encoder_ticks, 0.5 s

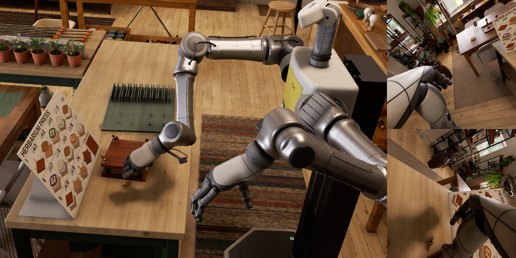R joints 99 13 -115 93 37 -62 79, 667 129 90, 38 -38 -84, 75 66 4, 28, tips 14 20 134, 16 81 136, 7 47 80, -11 43 71. L joints 126 130 -101 99 -87 80 -172, 403 615 408, 0 0 -100, -97 -26 0, 104, tips 9 10 133, 25 -112 135, 6 -113 135, -11 -113 131. Torso joints 727. Base. Camera 507 1358 1107, -3 -83 -55, -100 0 6
3173,2195,737,3104,2472,1347,2950,28,14,20,134,16,81,136,7,47,80,-11,43,71,3477,3529,897,3179,1059,2958,91,104,9,10,133,25,-112,135,6,-113,135,-11,-113,131,727,0,0,2048

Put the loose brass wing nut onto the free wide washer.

3105,2097,684,3014,2405,1236,2929,27,14,20,134,16,81,135,7,47,80,-11,43,72,3477,3529,898,3179,1060,2959,92,104,9,10,133,25,-112,135,6,-113,135,-11,-113,131,727,0,0,2048
